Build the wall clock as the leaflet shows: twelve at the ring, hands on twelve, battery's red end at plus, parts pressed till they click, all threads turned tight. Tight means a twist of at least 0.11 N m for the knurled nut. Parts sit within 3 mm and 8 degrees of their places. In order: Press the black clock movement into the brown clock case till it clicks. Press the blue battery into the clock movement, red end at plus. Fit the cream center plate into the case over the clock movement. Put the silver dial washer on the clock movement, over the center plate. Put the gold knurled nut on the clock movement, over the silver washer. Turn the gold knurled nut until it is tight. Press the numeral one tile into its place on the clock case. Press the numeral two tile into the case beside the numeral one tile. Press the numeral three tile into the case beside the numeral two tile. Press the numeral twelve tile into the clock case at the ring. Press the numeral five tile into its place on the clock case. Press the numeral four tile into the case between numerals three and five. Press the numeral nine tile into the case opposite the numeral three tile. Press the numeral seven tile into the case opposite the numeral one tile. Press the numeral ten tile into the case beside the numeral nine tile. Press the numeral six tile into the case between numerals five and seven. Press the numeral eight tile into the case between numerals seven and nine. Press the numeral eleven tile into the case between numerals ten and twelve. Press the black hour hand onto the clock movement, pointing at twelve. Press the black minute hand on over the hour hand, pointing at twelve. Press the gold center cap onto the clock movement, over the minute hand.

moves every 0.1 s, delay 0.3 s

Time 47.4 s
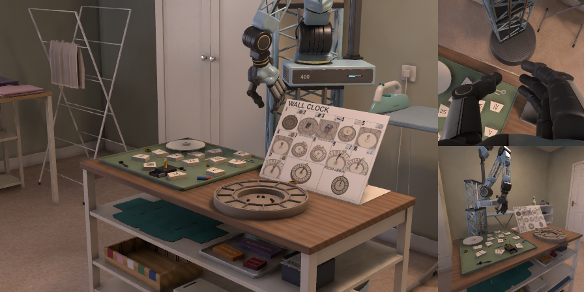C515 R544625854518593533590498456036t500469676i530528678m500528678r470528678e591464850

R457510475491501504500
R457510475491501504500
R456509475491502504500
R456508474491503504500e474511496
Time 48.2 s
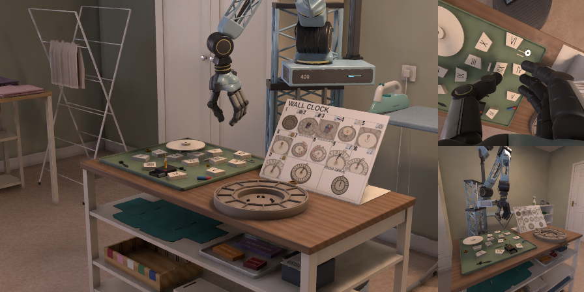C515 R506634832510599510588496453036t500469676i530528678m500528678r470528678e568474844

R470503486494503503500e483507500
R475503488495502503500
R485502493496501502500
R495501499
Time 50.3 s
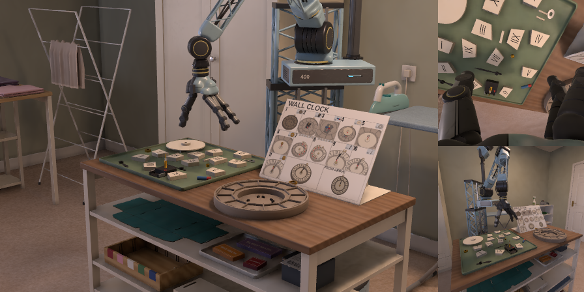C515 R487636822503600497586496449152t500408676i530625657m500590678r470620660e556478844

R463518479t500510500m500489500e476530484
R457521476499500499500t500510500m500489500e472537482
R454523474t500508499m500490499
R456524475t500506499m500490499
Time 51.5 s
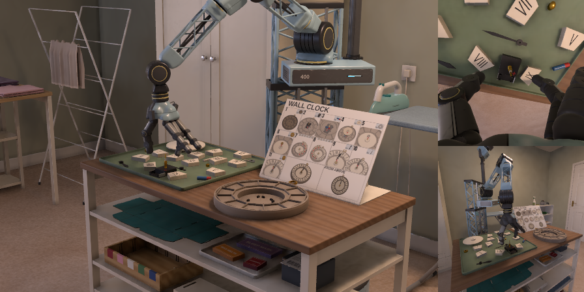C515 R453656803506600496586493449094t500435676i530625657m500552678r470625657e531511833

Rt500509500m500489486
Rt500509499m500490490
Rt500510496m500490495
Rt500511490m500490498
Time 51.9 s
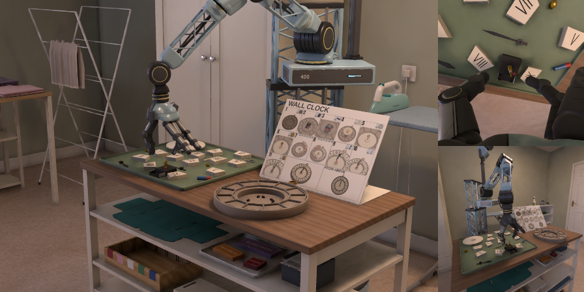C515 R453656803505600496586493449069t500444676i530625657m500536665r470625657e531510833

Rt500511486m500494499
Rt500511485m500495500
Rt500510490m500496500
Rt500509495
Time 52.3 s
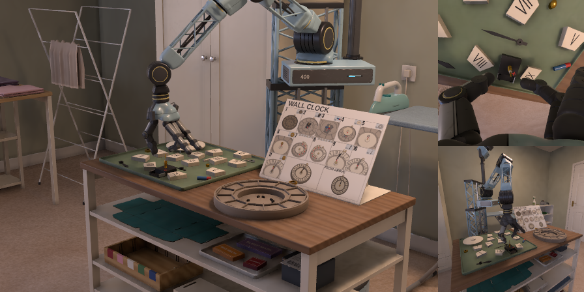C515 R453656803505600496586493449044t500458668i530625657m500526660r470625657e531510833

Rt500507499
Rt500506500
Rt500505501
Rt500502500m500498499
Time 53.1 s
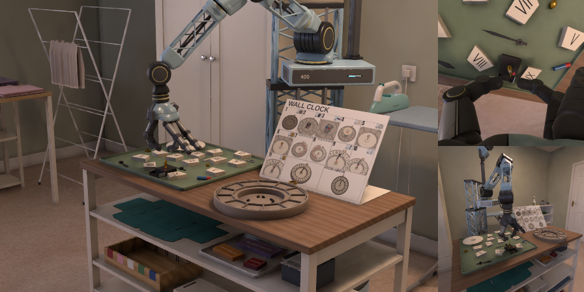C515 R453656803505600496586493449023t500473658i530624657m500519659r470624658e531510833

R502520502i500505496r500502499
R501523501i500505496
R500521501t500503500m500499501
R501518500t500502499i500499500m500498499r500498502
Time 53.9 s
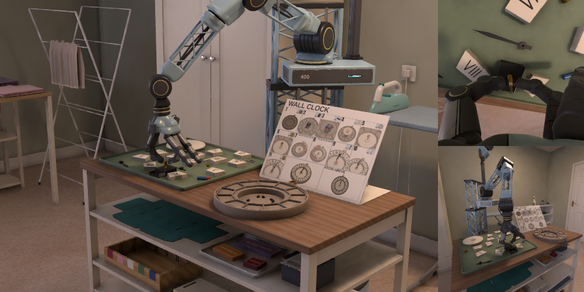C515 R454669803506600496586493449019t500477657i530621660m500519659r470624658e528518831

R500500500t500499500
R500500500t500501500i500503497m500498500r500502498
Ri500503497m500499500r500503497
Rt500504501m500496500
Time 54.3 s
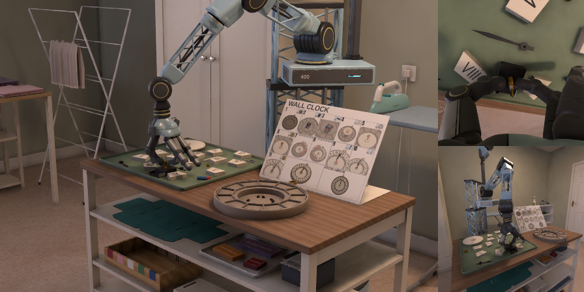C515 R454670804505600496586493449018t500478657i530621660m500519660r470621660e528519831

Rt500505500m500495500
hold
Rt500504500m500495500
Rt500504500m500495500
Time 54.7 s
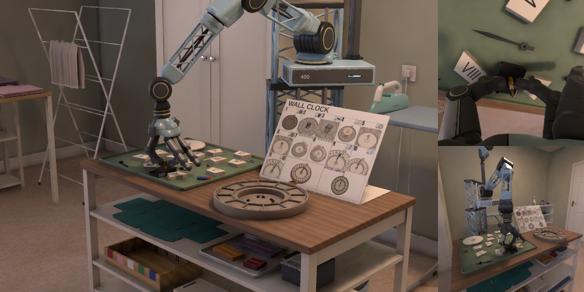C515 R454670804505600496586493449013t500480658i530620661m500516660r470620661e528519831

Rm500499500
Rt500500499m500498498
Ri500501499m500497498r500501499
Rt500501499i500499501m500495498r500499501
Ri500498501r500498501
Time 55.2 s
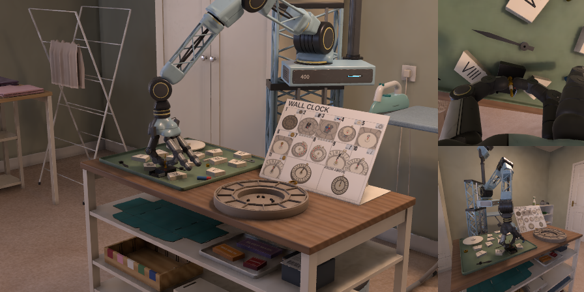C515 R454670804505600496586493449006t500484658i530620661m500513661r470620661e528519831

Ri500499501r500499501
hold
Ri500496503m500497499r500496503
R500498500t500502499i500498501r500498501
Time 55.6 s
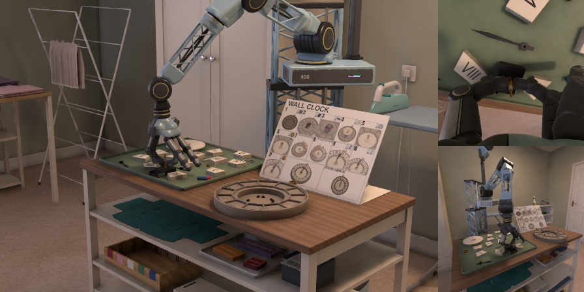C515 R454670804505600496586493449006t500483658i530618663m500512660r470618663e528519831

R500496500
R502491499i500498501m500497498r500498501
R505484496i500495503r500495503
R514481487
R526482475e526488487
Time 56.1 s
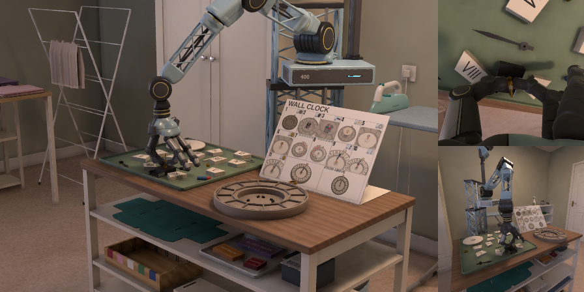C515 R454669803505600496586493449006t500483658i530616664m500512660r470616664e528518831

R537487465501500500500
R543493460
R545497458
R545498457
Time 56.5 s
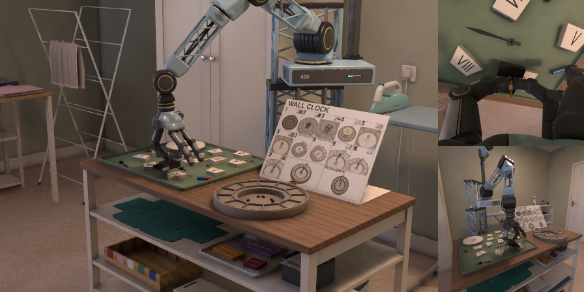C515 R462662796505600495585493449006t500483658i530611667m500512660r470611667e538512827

R546499457e535501482
R546499457500501500500e536503482
R546498457e534504484
R545498458e533504486
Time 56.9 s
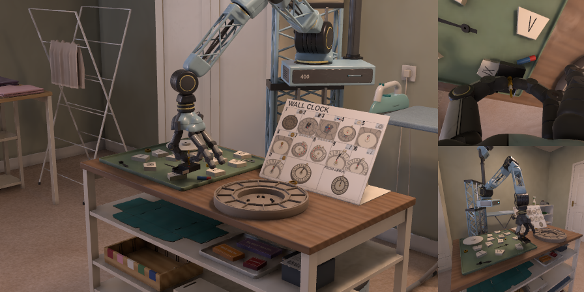C515 R481660777505600496585493448006t500483658i530611667m500512660r470611667e553511819

R545498458e532506486
R545498457e531507487
R545498457e531508488
R545499458e530511488
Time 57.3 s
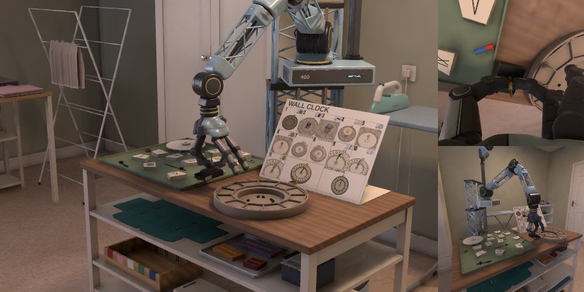C515 R501660759505600496585494447006t500483658i530611667m500512660r470611667e568513812

R544500459
R542501461499501500500
R535503468
R525505478
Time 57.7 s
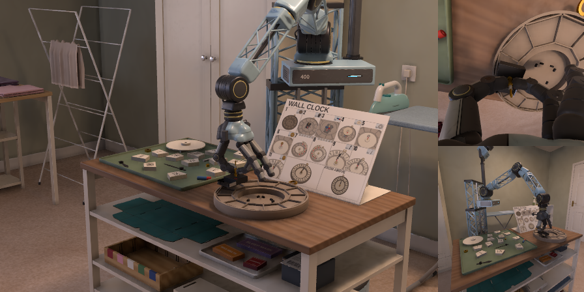C515 R521659740505600496585494447006t500483658i530611667m500512660r470611667e581518806

R513506488
R505505495
R501503498
hold
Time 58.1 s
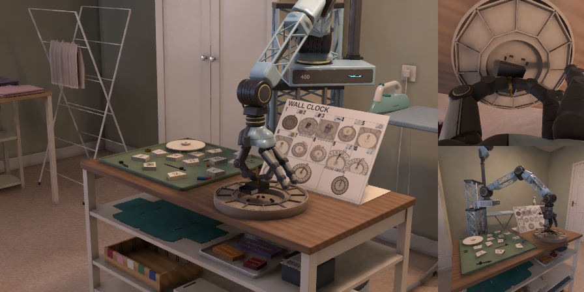C515 R534661728505600496584494446006t500483658i530611667m500512660r470611667e587523804

hold
hold
hold
hold
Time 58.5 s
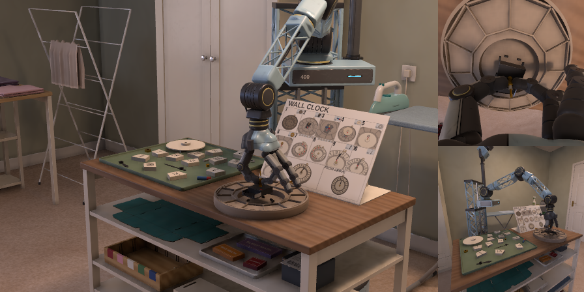C515 R535662727505600496584493447006t500483658i530611667m500512660r470611667e587524803

R501502500500499500500
R502505500
R502508501
R501509501
R500509501e502507497
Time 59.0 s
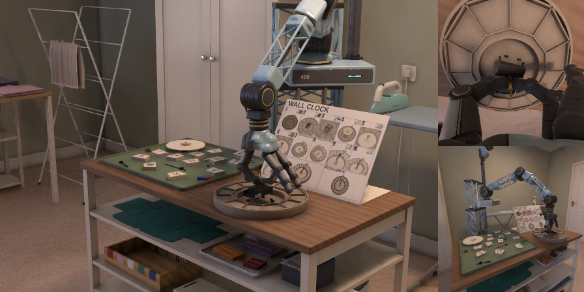C515 R535663727505600496585493447006t500483658i530611667m500512660r470611667e586524803

R500508500
R501507500
R500505500
R499504500
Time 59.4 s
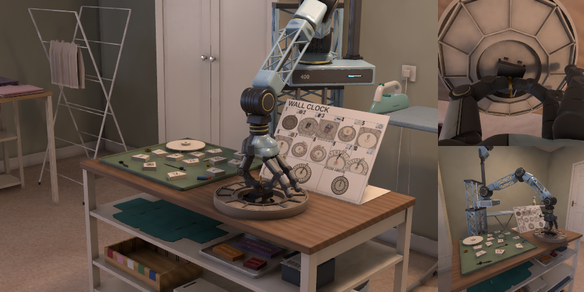C515 R535667727505600496585493447006t500483658i530611667m500512660r470611667e587527802

R500504500
R500504500
Rm500498499
R500501500t500501500m500499500
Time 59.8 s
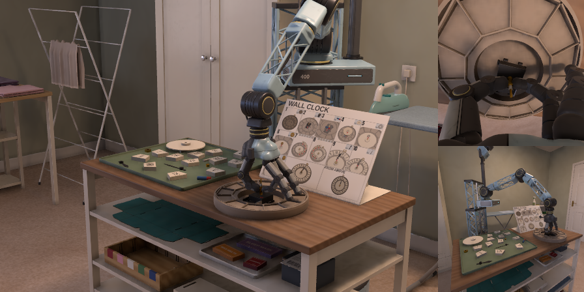C515 R535669727505600496585493447006t500483658i530611667m500512660r470611667e586528802

Rt500499500m500501500
hold
Rt500498500m500501500
Rt500498500m500501500
Rt500496500m500504500
Rt500496500
Rt500498500i500505497m500505500r500505497
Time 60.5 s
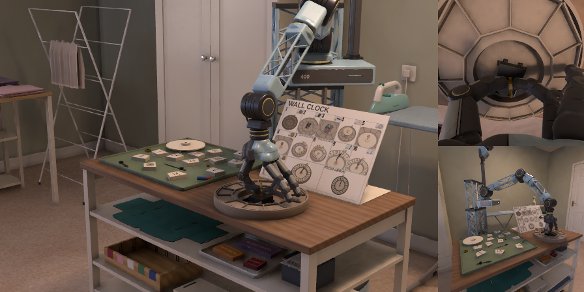C515 R535670727505600496585493447009t500481658i530611667m500513660r470611667e586529801

Ri500509493m500503500r500509493
Rt500501500i500511492r500511492
R498501497i500509493r500509493
R496501493r500506495
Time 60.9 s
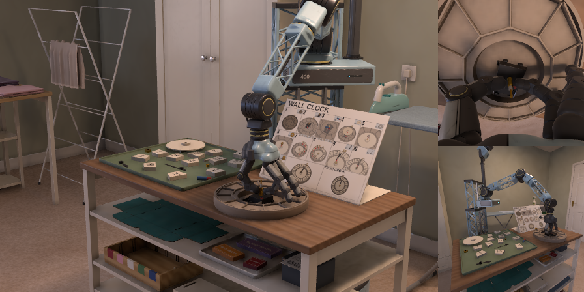C515 R535670727505600496585493447016t500478658i530615665m500518660r470614665e586529801

R496503493i500503498
R497503496r500502498
R499504499i500501499
R500505500
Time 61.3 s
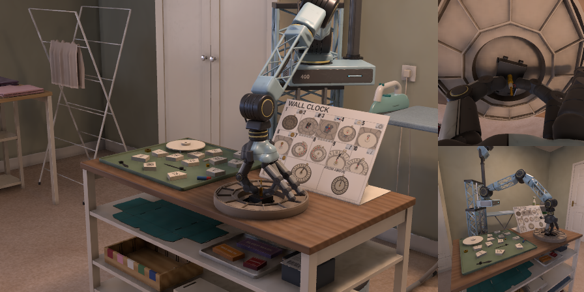C515 R534671724505600496585493447016t500479658i530624658m500519660r470623658e585531801

R501507501
R501508500i500503497
R501510500t500499502
R501511500
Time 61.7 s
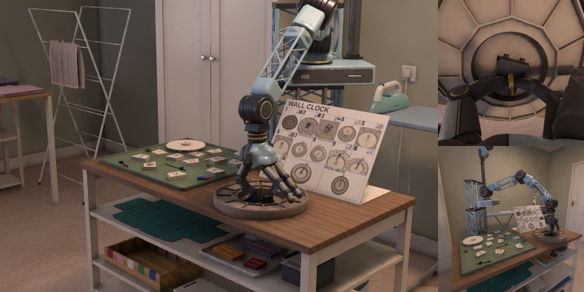C515 R533672724505600496585493447015t500480656i530622659m500519660r470624657e585532801

Rt500498503i500502498
R502510500t500499502i500500499m500498500r500496503
Ri500498502r500494505
Ri500497502r500494505
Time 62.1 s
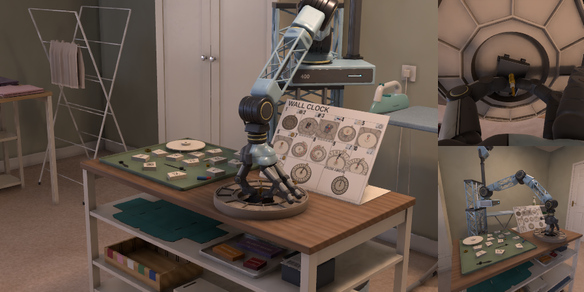C515 R533672724505600496585494447015t500481655i530622659m500519659r470624657e585533800

R502509500i500501499m500498500
R502504500t500496503m500502501r500500501
R502498500t500491503i500508493m500508501r500504497
R502493500t500487503m500512501r500506495
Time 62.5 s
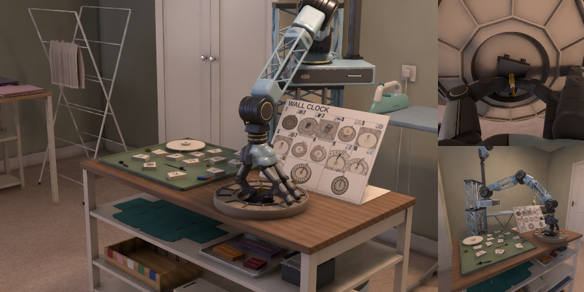C515 R533673724504600496585494447014t500481655i530616664m500518659r470618662e585533800

R501488500t500487503i500509492m500511501
R500480500t500492501i500505496r500505496e503488503
R500474500i500505496m500503500e506485504
R500472500t500499500
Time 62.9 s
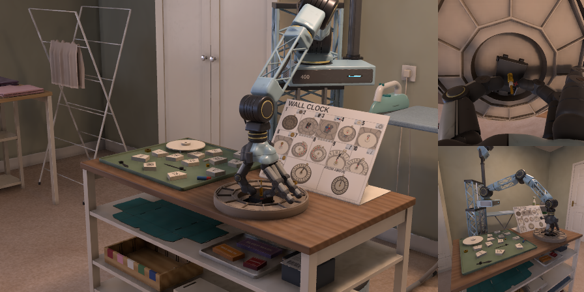C515 R534670724505600496585493447034t500471658i530620661m500528660r470621660e585531801

R499474501t500496500m500504500r500501499
R493481508t500497500
R487489516501499500500
R476495529500496499500
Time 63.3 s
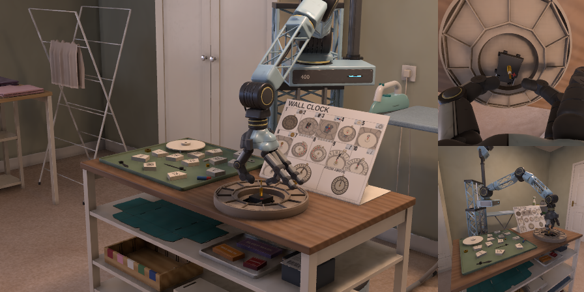C515 R534658724505600495585493447041t500467658i530623658m500531660r470625657e587523803

R468500540500493499500e478482511
R462503547500491499500e474484512
R461505549500490500500
R460506550500489500500
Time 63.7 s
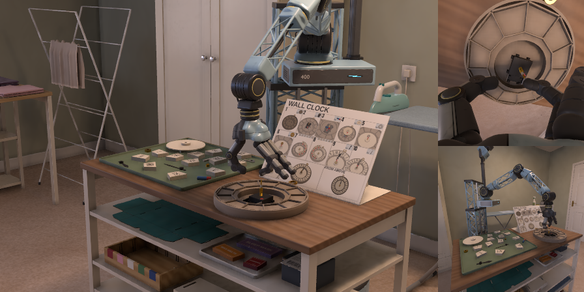C515 R524656736506600496588493452046t500464658i530623658m500534660r470625657e581516808

R460505551501489499500
R460505550501490499500e466491516
R461507549500490500500e467494516
R463511546500491500500e467498515
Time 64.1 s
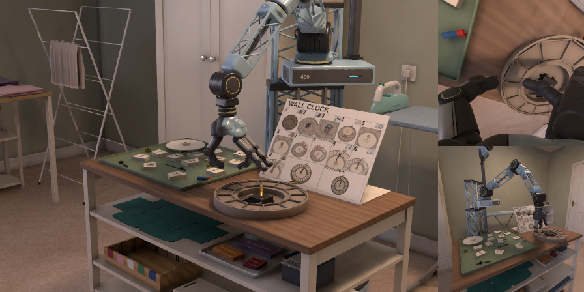C515 R507658758507600496594492467046t500464658i530623658m500534660r470625657e566509815

R467515542501493500500e468503513
R478518528e476508507
R489518514500499499500e485511501
R497512505
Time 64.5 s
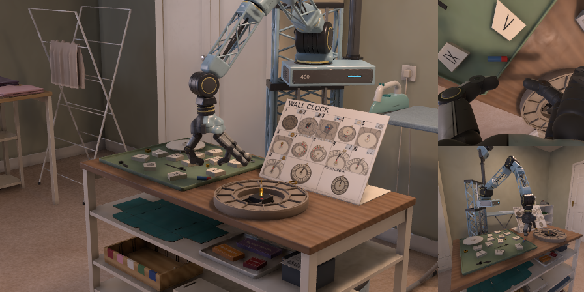C515 R491663778508600498598492481046t500464658i530623658m500534660r470625657e551508821

R499507501
hold
hold
R500500500
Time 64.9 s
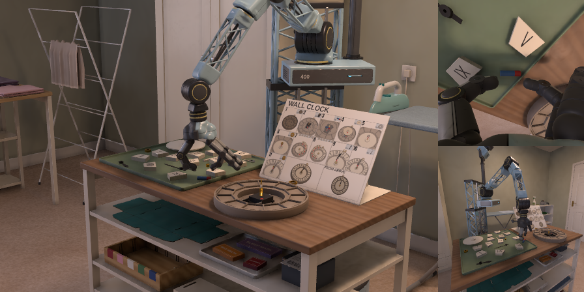C515 R488668782509600498598491482046t500464658i530623658m500534660r470625657e547512822

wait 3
R502505500
R503510501
R502511501
R500509501m500499500
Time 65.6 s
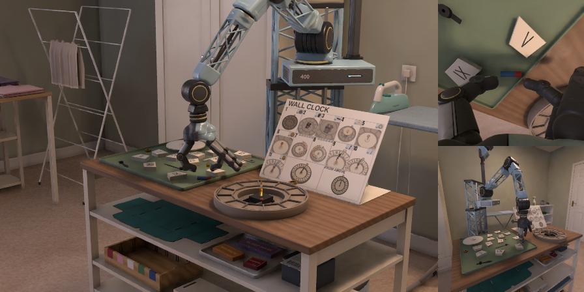C515 R488669782509600498598491481046t500464658i530623658m500534660r470625657e547512822

R500507500t500500501i500500499m500497499r500498502
R500506500t500499500i500502498m500499500r500499500
Rt500501500i500503497
Rm500501500r500500499
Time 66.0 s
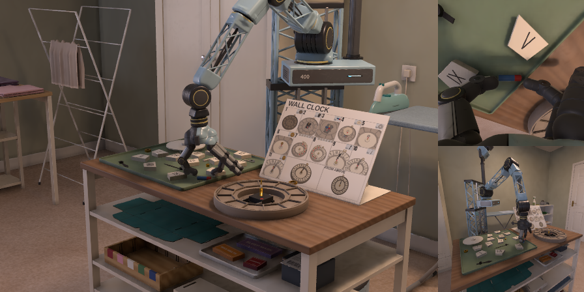C515 R489673782509600498598491481046t500464658i530623658m500534660r470625657e545515821

Rt500501500i500503497m500498500
Rt500503500m500495500
Rt500503500
Rm500495500
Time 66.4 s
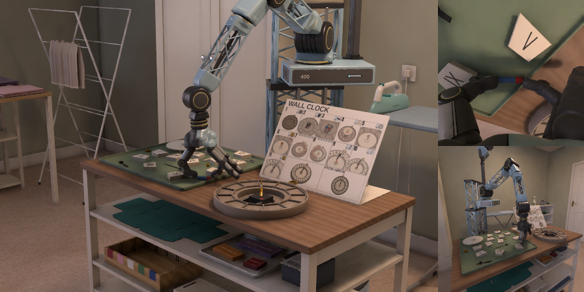C515 R489674782509600498598491481045t500464658i530622659m500533660r470619662e545515821

Rm500498499
Rt500502499i500502498r500503497
Ri500500499r500502499
Ri500499500r500501499
Rm500497499r500501499
R500499500
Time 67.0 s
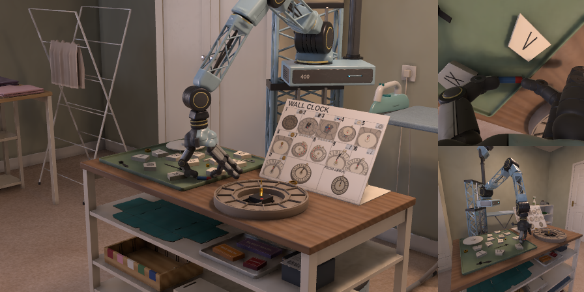C515 R489674782509600498598491481040t500466658i530620661m500530660r470619662e545515821

R500498500i500504497r500497502
hold
Rr500496503
hold
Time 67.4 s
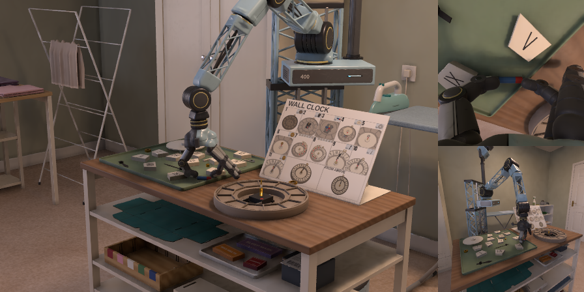C515 R489674782509600498598491481040t500466658i530614666m500530660r470619662e545515821

hold
R501497500t500503499i500499501m500495498r500497502
R501492500i500497503m500494498r500494504
R500483500t500504499i500495504r500492505
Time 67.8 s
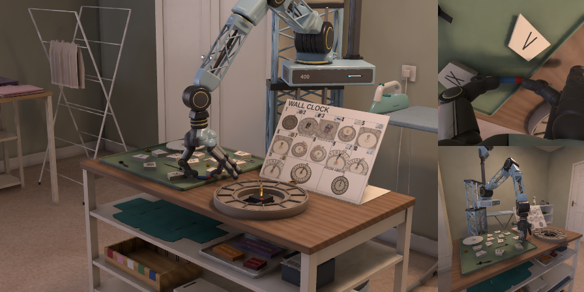C515 R489674782509600498598491481040t500466658i530619662m500530660r470615665e545515821

R501474498500501500500i500495504r500492505
R507463489500505500500i500496503r500492505e521479502
R514457478501510500500r500493504e531479498
R523465463501512500500e534489491
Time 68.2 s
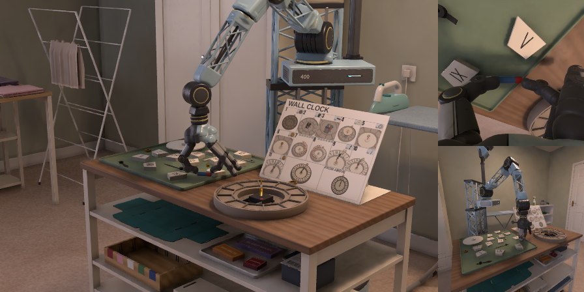C515 R489667782508600497598491481040t500467658i530614666m500530660r470608669e547510823

R529480451500513500500e534501484
R533494445500514500500e533513479
R535499444501514500500e532518479
R534500444500514500500e530521480
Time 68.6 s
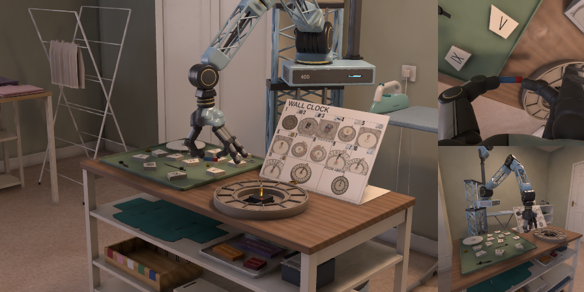C515 R498653767508600496593491465040t500467658i530612668m500530660r470601673e561505819

R533501443499514500500
R533503444500514500500
R534505445500514500500
R530515451499512501500e521534482
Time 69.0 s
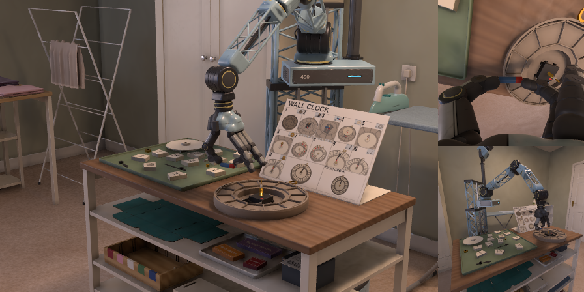C515 R512653743507600495583491445040t500467658i530612668m500530660r470601673e574514810

R524525460499509501500e515537484
R515529476e505531489
R505525490e499520494
R500515498498500500500e498509498
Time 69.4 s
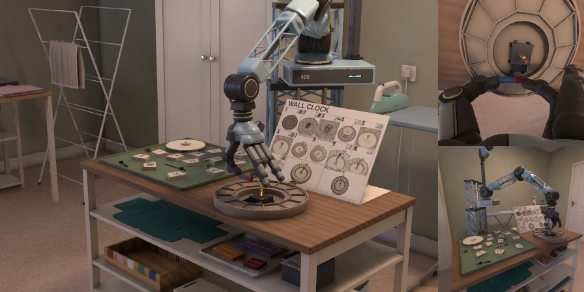C515 R525659721506600495572492431040t500467658i530612668m500530660r470601673e582529802

R499507500
R500503501
hold
hold
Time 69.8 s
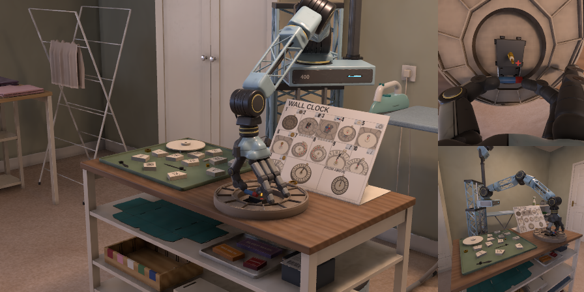C515 R527666718505600494571492430040t500467658i530612668m500530660r470601673e582535800

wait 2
R499503501t500503499m500495498
R499506502i500501499r500502499
R499507502i500502499r500504498
R500507501t500502499i500503498m500496498r500505497
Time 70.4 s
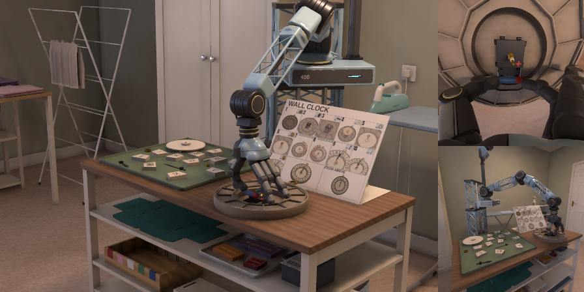C515 R527667718505600493571491430040t500467658i530612668m500530660r470601673e582535800

R500506501r500506497
R500506500i500502498r500505497
R500504500i500503498r500505497
R500503500
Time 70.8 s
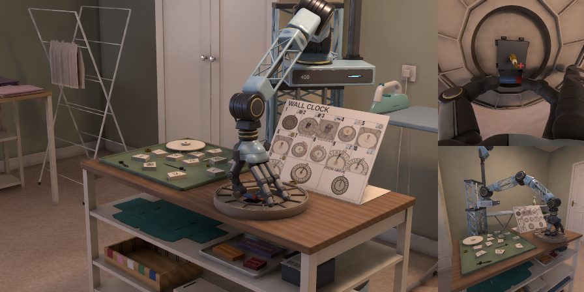C515 R527670719506600493571492430040t500467658i530614666m500530660r470605671e581537800

R500503500t500502500i500499500r500503498
R500503500i500500499
Ri500499500
Rt500501500i500498501m500496499r500502498
